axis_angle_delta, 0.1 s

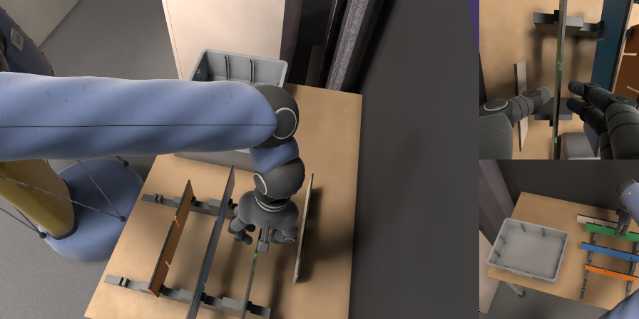R 512 -835 221, -6 4 -100, -76 65 8, 24, tips 0 -24 176, 15 23 178, -15 23 178. Base. Camera 362 -1062 928, 23 50 -83, 89 -45 -2

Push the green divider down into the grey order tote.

position: -0.1 0.0 -1.6; rotation: -0.08 -1.00 -0.04 0.4; gripper: 1.7; thumb: 0.0 0.3 0.0; index: 0.0 -0.5 0.0; middle: 0.0 -0.5 0.0
base: 0.0 0.0 0.0
